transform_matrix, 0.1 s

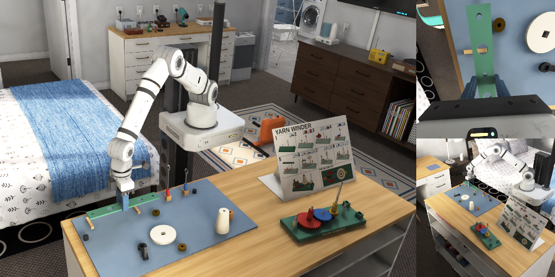R 378 -536 931, 0 0 -100, 100 -1 0, 39. Base. Camera 1436 -959 1811, -71 52 -47, 56 83 8
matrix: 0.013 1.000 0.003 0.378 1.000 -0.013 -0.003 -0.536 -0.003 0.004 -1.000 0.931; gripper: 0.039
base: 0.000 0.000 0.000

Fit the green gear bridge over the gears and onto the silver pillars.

matrix: 0.021 1.000 0.004 0.408 1.000 -0.021 -0.002 -0.487 -0.002 0.004 -1.000 0.945; gripper: 0.000
